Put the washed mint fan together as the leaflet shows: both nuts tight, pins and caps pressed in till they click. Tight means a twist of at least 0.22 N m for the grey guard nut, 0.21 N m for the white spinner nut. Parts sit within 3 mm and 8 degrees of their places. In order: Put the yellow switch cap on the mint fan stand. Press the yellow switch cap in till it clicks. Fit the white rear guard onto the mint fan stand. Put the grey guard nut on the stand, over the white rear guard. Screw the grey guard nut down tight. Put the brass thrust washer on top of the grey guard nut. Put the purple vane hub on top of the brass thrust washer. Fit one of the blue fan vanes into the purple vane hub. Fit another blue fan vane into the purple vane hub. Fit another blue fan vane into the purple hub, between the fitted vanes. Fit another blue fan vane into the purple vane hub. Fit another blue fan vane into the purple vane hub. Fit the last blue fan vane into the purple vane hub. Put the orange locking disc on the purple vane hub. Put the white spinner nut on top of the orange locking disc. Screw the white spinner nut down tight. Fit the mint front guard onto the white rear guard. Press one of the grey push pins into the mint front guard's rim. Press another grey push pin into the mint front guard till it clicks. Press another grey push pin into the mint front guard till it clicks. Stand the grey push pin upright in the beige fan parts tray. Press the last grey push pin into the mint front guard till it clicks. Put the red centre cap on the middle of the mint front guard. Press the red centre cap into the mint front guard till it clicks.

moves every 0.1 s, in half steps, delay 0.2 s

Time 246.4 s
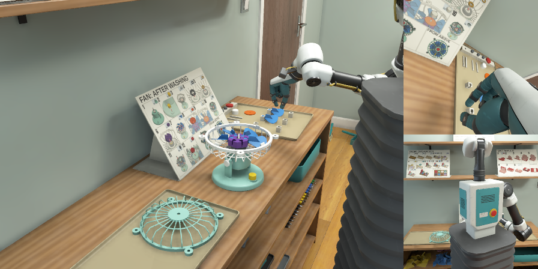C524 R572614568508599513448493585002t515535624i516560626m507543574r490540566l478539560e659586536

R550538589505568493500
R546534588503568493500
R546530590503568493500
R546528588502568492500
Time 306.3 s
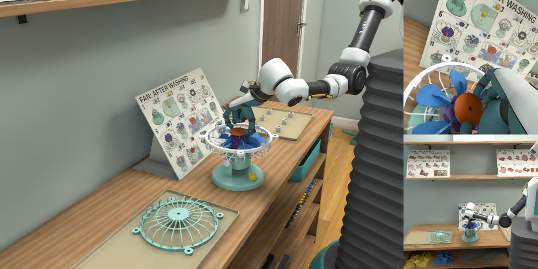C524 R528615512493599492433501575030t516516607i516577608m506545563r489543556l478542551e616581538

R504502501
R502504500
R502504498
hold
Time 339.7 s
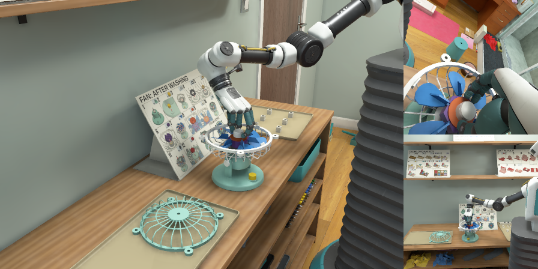C524 R528614512500600500567500426036t515521624i524572625m506572625r490540566l479539559e584559551

hold
Rt500505500i500497500m500495500
hold
Rt500501500i500496500m500495500
Rt500499500i500497501m500495500
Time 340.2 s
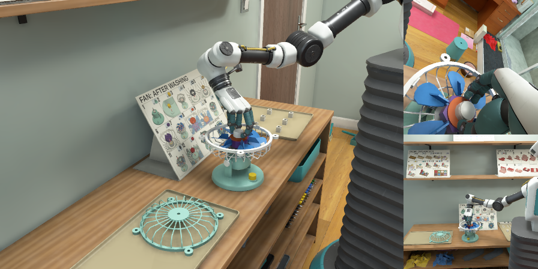C524 R528614512500600500567500426030t515523625i524569625m506568625r490540566l479539559e584559551

Ri500497501m500495500
Ri500495500m500495500
Ri500494500m500501500
R504496501i500494500
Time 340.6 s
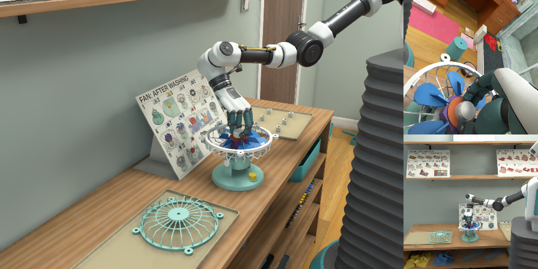C524 R528614512500600500567500426028t515521625i524564626m507564626r490540566l479539559e584559551

Rt500505499i499499499m500497499
Rt501511498i499497498m500494498r500501498l500500499
R502496500500510500500r500500497l500500497
R502496500500530500500t501511498i499495498m499495498r500500497
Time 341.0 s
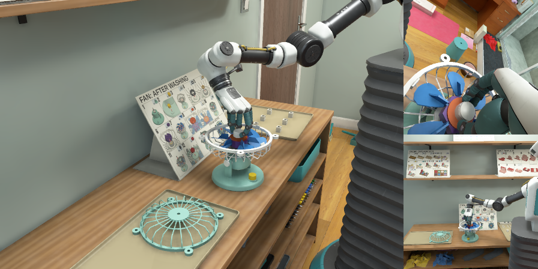C524 R528614512500600500567500426026t515523624i524564625m507564625r490540566l479540559e584559551

R504496501500554500500m499494498r500500497l501501498
R504496501500572502500t501511498i499494499r500500497l501501498
R504496501500584502500t501512498i499494499m500493498r500500497l501501498
R502496500500588500500t502513497i499493498r500500497l500500498
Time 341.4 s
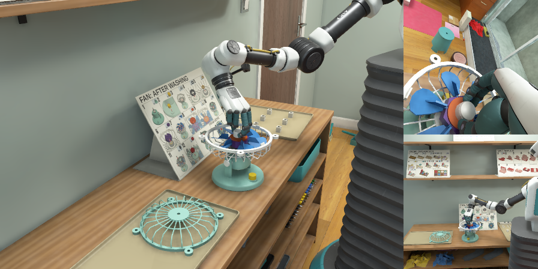C524 R528614512500600500538500407025t514524624i524564625m506564625r490540562l479540556e590570561

R502496500498590500500t502515497i499493498m500492497r500500497l500500498
R502496500498590500500t503514497m499491497l500500498
R504498501500590502500r500501498l500501498
R504498501502590502500
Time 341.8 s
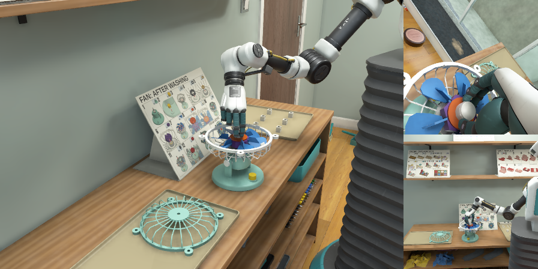C524 R528614512500600499468500405025t514524624i524564625m506564626r490540558l479541553e601581570

R504496499500590500500
R504498501500590500500i499492498r499501499l500500499
R504498501502590500500
R504498499502590500500
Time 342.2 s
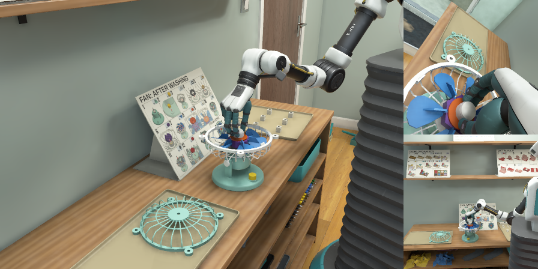C524 R527614512500600499422499438025t514525624i524564626m506564626r490541557l478542551e613588564

R504498499502592500500m500490496r500502499
R504498499502592500500
R504498499502590498500
R504498499502590498500
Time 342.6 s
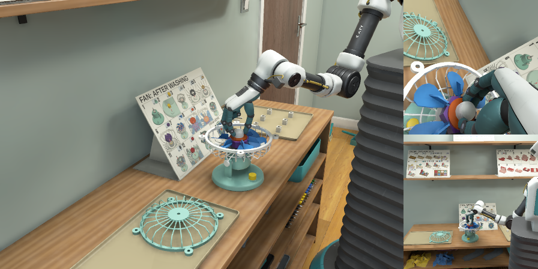C524 R527614512499600499400499498024t515525624i524564626m506564626r490543556l478541551e620588550

R506498499502590498500
R507498497502590500500
R505498497502590498500
R505498497502590498500
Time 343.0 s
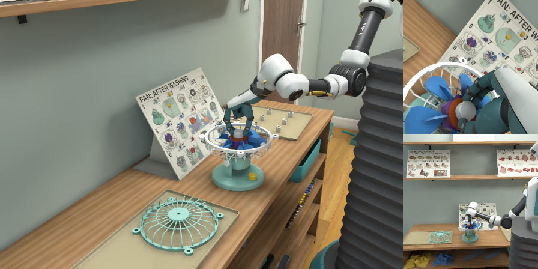C524 R527614513499600499424499565024t515524624i524564626m506564626r490543556l478541551e616582538

R505498497502590498500
R505496497500588498500
R505496497500578498500
R505496497500564498500
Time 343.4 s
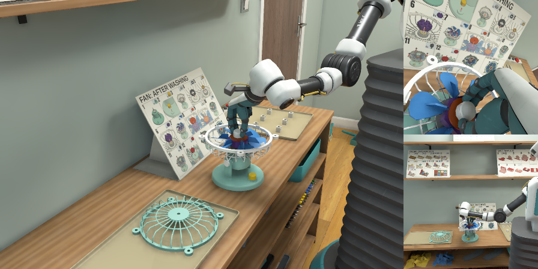C524 R527614513499600500470500595024t514524624i524563626m506564625r490543556l478541551e605569529

R507496497500542498500
R507496497500520498500
hold
R505496497
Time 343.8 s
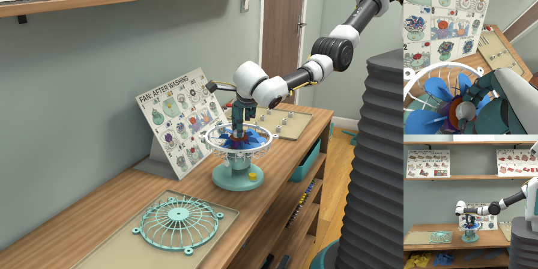C524 R528614513499600501502499600024t515524624i524563626m506564625r490543556l478541551e598558525

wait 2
Rt501507498i499496498m500495498
Rt500501500i500499500m500499500
Rt500498500i500502500m500502500
Rt500496500i500504500m500504500
Rt500494500i500509500m500508500r500499502l500499501
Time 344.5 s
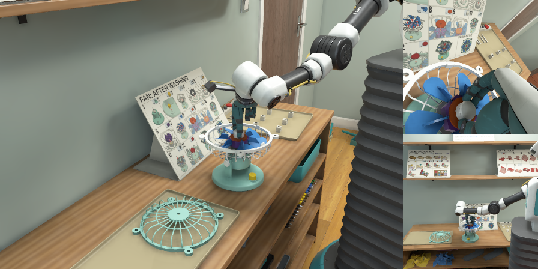C524 R528614513500600500503500600027t514523624i524565626m506566626r490543556l478541551e597558525

Rt500498500i500508499m500507499r500498504l500499504
Rt501501500i500504500m500504500r500497505l500499503
Rm500500499r500499506l501499505
R504496501500490500500i500499500m500499500
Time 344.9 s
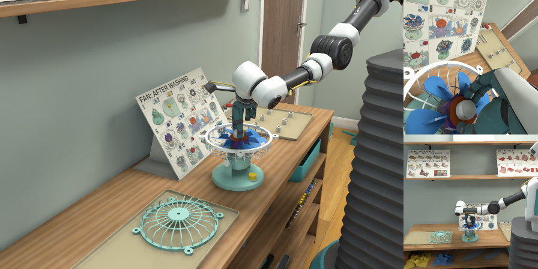C524 R528614512500600500502499600038t515520624i524574625m506574625r490540561l478540554e597557525

R502496500500468500500r500500504l500500503
R504498499500442500500l500500502
R504498499500420502500
R504498499500404502500r500500501
